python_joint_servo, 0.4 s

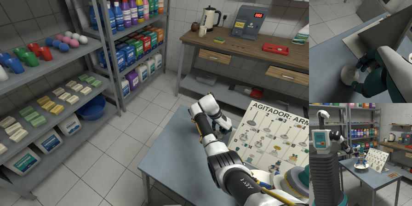R joints 32 21 55 -17 -99 108, 440 -525 55, 0 0 -100, -52 -85 0, 30, tips 15 24 124, 23 69 125, 6 69 125, -10 40 66, -21 39 60. Torso joints 348. Base. Head -18 42. Camera 89 -30 733, 68 -23 -70, -31 -95 1
arm.servo_j([0.552, 0.375, 0.956, -0.288, -1.719, 1.880])
arm.gripper.move(0.030)
arm.move_thumb(0.015, 0.024, 0.124)
arm.move_index(0.023, 0.069, 0.125)
arm.move_middle(0.006, 0.069, 0.125)
arm.move_ring(-0.010, 0.040, 0.066)
arm.move_little(-0.021, 0.039, 0.060)
torso.move(0.348)
base.move(0.000, 0.000, 0.000)
head.move(-0.313, 0.734)

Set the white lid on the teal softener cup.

arm.servo_j([0.579, 0.372, 0.825, -0.294, -1.618, 1.910])
arm.move_thumb(0.015, 0.025, 0.124)
arm.move_ring(-0.010, 0.040, 0.067)
arm.move_little(-0.021, 0.040, 0.060)
